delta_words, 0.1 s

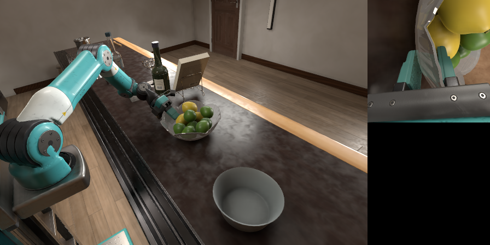R -91 523 777, 70 54 -47, 45 -84 -30, 28. Camera 1514, -5 58 82, 100 9 0

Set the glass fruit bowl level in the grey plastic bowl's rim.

R right 1 up 8 near 1 tipnear 1 tipright 2 close 9
